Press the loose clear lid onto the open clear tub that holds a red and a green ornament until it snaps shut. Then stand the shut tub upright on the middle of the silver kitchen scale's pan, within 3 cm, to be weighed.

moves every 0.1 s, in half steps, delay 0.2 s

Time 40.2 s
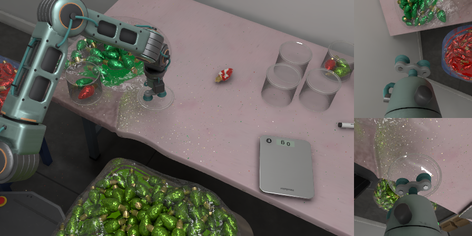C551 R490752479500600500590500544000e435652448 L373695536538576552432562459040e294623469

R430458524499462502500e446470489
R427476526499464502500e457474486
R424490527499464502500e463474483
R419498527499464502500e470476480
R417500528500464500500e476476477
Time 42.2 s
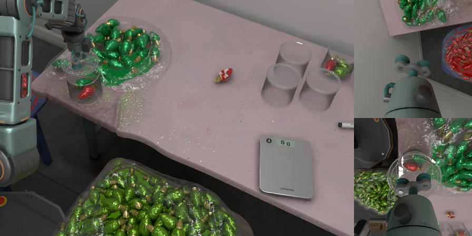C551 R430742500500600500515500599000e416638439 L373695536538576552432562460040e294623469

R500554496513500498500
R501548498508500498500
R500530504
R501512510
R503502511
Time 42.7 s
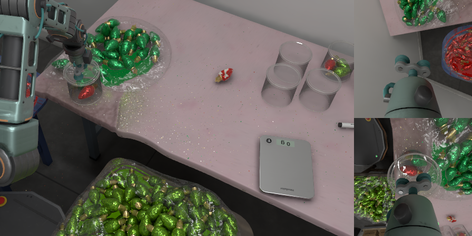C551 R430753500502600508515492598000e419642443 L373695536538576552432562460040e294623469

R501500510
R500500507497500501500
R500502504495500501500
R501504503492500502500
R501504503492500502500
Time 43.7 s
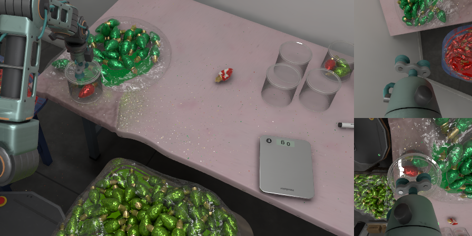C551 R430754503502600501516499599000e419645446 L373694535538576553432562460040e294623469

R502540501495500504500e519524518
R500536500e510520515
R500532500e507518511
R500514500498500499500e509504501
R500492500500500500500
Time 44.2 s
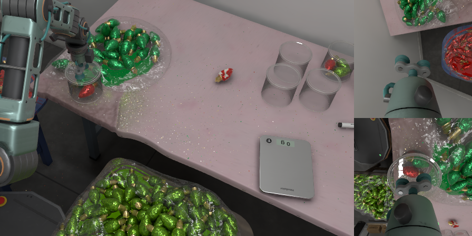C551 R430755503500600499516501599000e422647447 L372694535538576553433562460040e294623469

R501472498
R499458497
R498468496
hold
R502500501500500500500
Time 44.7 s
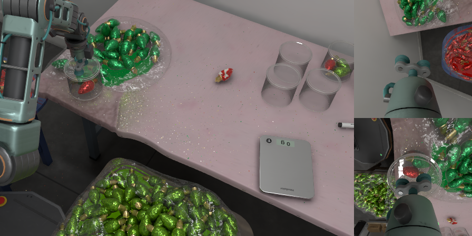C551 R430749502500600500515500599000e422643443 L373694536538576553432562460040e294623469

hold
hold
hold
hold
R502516501
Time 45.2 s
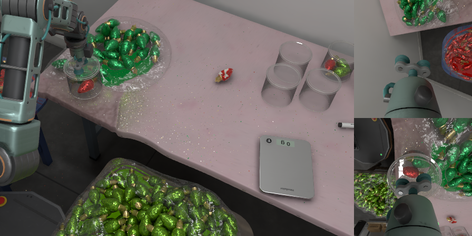C551 R430749502500600500516500599000e422643443 L373695536538576552432562460040e294623469

R500532500
R500534500
R500526500
R500514500
hold
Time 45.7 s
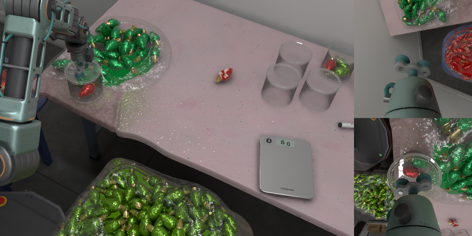C551 R430755502500600499515501599000e423646446 L373695536538576552432562460040e294623469

hold
hold
R500504500500500500530
hold
R500502500
R498498499
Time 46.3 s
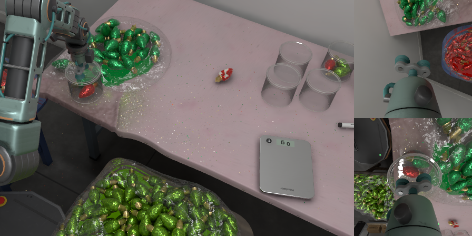C551 R430755502500600500516501599000e423646446 L373695536538576552432562460040e294623469

R498490499
R501486498503498499500
R503488495507492500500
R504490489511486502500
R506488482515480502500
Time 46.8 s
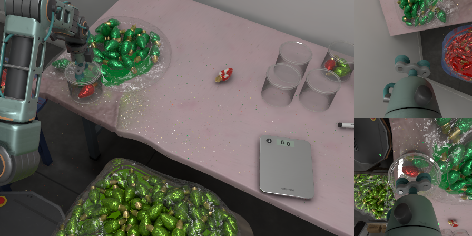C551 R430753502500600502513498599040e423644444 L373695536538576552432562460040e294623469

R508486479521474503500
R511486477524470502500
R511486477522470501500
R509486477522472501500
R509486477521472503500
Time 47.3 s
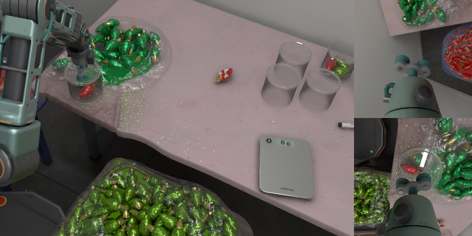C551 R432750497496598518492482598040e426637436 L373695536538576552432562460040e294623469

R510486476524472502500
R510492476527476505500
R511502474530484508500
R511510474532492512500
R510516476534498513500
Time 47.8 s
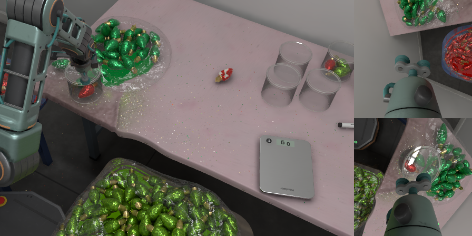C551 R434747491487592538471460587040e437634427 L373695536538576552432562460040e294623469

R510518476534500513500
R510518476534500513500
R510518476534500513500
R508518475536500514500
R507518476537498512500
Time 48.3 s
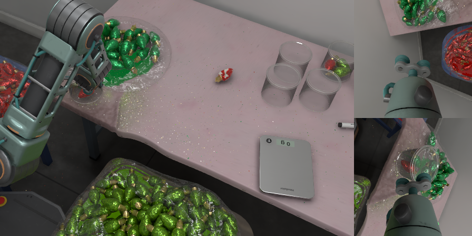C551 R437752483476571566476430567040e462643419 L373695536538576552432562460040e294623469

R507520483535498511500
R503522490534500513500
R501526498536500514500
R500528504536500514500
R499528506537500512500
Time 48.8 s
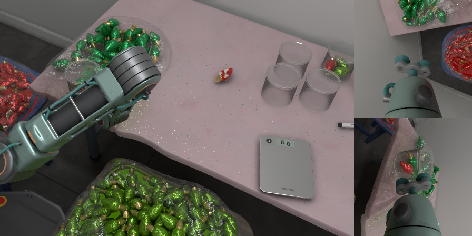C551 R438757479470547583485412544040e490673409 L373695536538576552432562460040e294623469

R496528507537500512500
R496528507537500512500
R497528505534498513500
R498524503529498510500
R498516503521500508500
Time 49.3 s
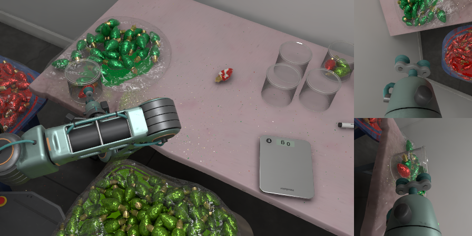C551 R438766481466512594496401511040e497706408 L373695536538576552432562460040e294623469

R496508502511500504500
hold
hold
R500500500
R501500503500500500460
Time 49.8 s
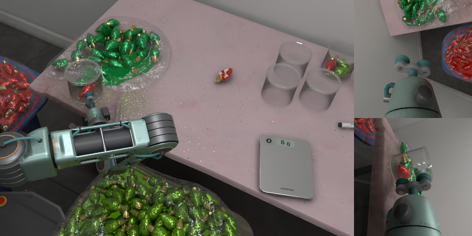C551 R438768482466501594500400501040e496715409 L373695536538576552432562460040e294623469

R495504516e496510507
R490506529e496516507
R489506531e494516510
R491504527
R490502524
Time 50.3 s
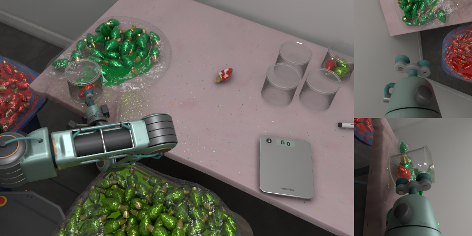C551 R436769486466501594500400501000e495717411 L373695536538576552432562460040e294623469

R491500520
R496500511
R498496503
R500478500
R501456498
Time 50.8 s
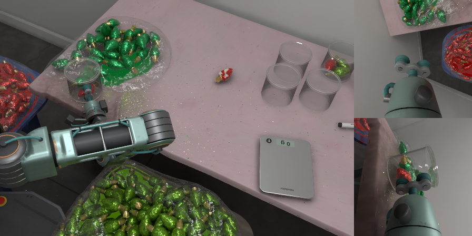C551 R435769490466501594500400501000e494717414 L373695536538576552432562460040e294623469

R499446497
R499450497
R501470498
R500490500
hold
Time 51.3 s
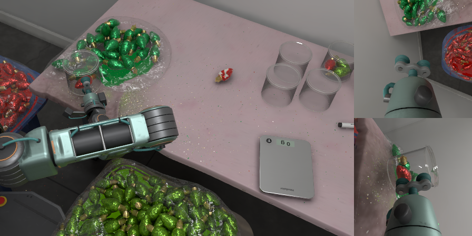C551 R435758490466501594500400501000e496708411 L373695536538576552432562460040e294623469

hold
R525500489501508498500
R553500477501518498500
R577498464502526501500
R590500458502532501500
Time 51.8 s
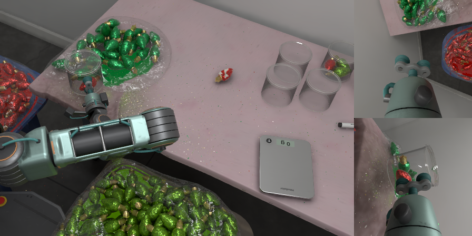C551 R440758488472501596499400501000e497709406 L373695536538576552432562460040e294623469

R598500455500534500500
R598500455501534498500
R599500454501534498500
R601500455500534500500
R601498455500534500500
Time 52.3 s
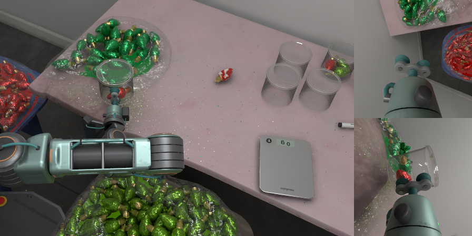C551 R466758475501501600500400501000e501710386 L373695536538576552432562460040e294623469

R599498454501534498500
R599500454501534498500
R600498456500534500500
R598498455500536500500
R599498454500536500500
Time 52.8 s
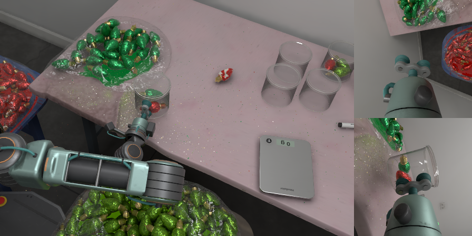C551 R495758462534501594500400501000e500709368 L373695536538576552432562460040e294623469

R599500454500534500500
R601500455500534500500
R599500454501534498500
R599498454501534498500
R601498455500536500500
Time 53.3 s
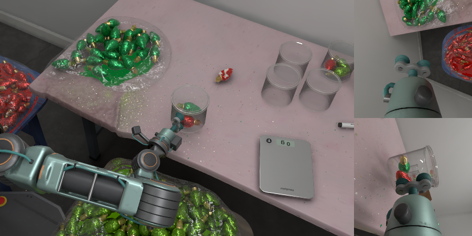C551 R519758450558501581501400500000e497710356 L373695536538576552432562460040e294623469

R601498455500536500500
R599498454500534500500
R599498454500534500500
R598500455498534499500
R600500456498534499500
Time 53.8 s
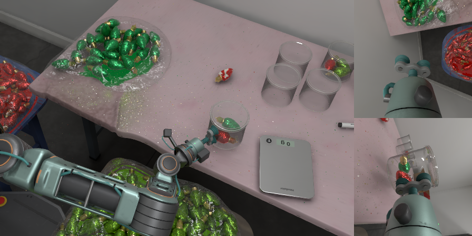C551 R545758438580500559501400500000e496711352 L373695536538576552432562460040e294623469

R600498456500534500500
R600498456500536500500
R597500457499534502500
R593504460499532502500
R575518467500522500500
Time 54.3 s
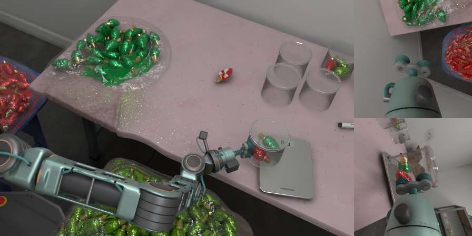C551 R574758424596501530501400500000e497709356 L373695536538576552432562460040e294623469

R554534479500512500500
R529536489
R510528499
R499514502
R499506502
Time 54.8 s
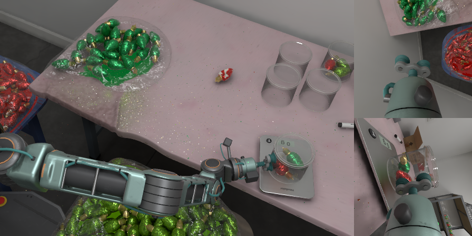C551 R584765419598500522500400499000e499709365 L373695536538576552432562460040e294623469

R499504502499500502500
hold
hold
R499504502499500502530
hold
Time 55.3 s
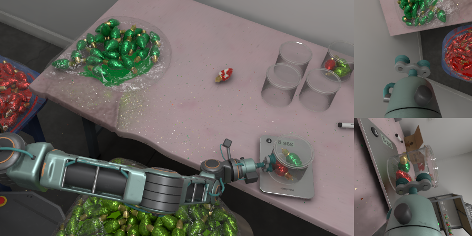C551 R584765419598500521500400500000e499709365 L373695536538576552432562460040e294623469

R502502501
hold
hold
R497498501
R496498500
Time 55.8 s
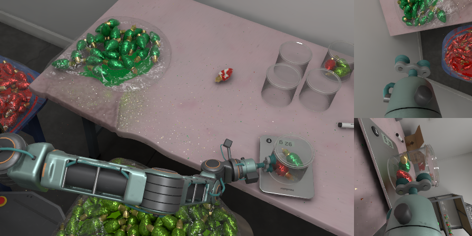C551 R584765419598501521501400500040e499709365 L373695536538576552432562460040e294623469

R491498499
R485496498
R467490492501500503500
R452480488503502506500
R457464486506504517500
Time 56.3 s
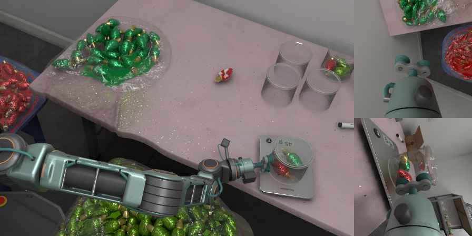C551 R579764418598503521503400500040e499709361 L373695536538576552432562459040e294623469

R475448492508504530500
R483438497509504536500
R485436498510504538500e466536436
R486438496508504537500e479528472
R484440495508506537500e497510501
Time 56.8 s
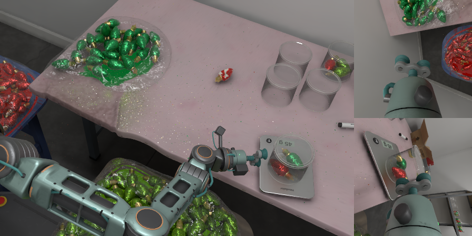C551 R572750417594528518530405491040e489716339 L373695536538576552432562460040e294623469

R484440495508506537500
R485444494507506539500
R488454493506506534500
R491466495504506525500
R497482498
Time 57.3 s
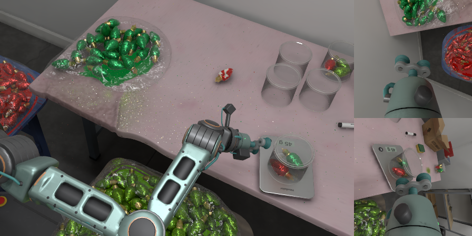C551 R569736416583552518555419482040e491713342 L373695536538576552432562460040e294623469

hold
R500502500499500502500
hold
hold
hold
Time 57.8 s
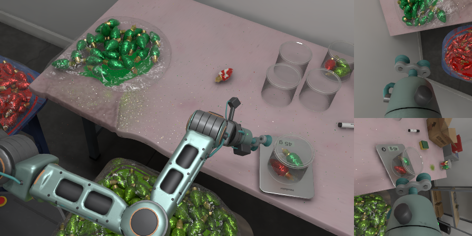C551 R568734416580557517560422481040e493709344 L373695536538576552432562460040e294623469

R500500500
hold
hold
hold
hold
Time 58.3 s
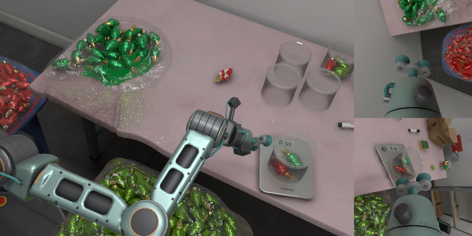C551 R568734416580557517560422481040e493709344 L373695536538576552432562460040e294623469

hold
hold
hold
hold
hold
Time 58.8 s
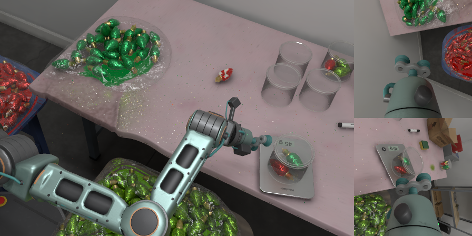C551 R568734416580557517560422481040e493709344 L373695536538576552432562460040e294623469

done
